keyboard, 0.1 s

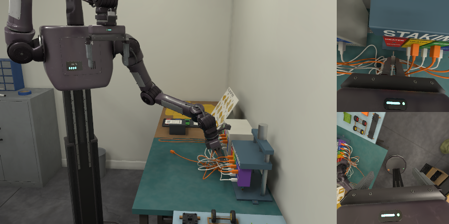R -199 114 935, 0 100 0, -89 0 -45, 110. L 267 622 1242, 40 92 -3, -7 0 -100, 11. Base. Camera 706, 0 29 96, 100 0 0

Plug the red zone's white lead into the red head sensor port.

L> d4 x11
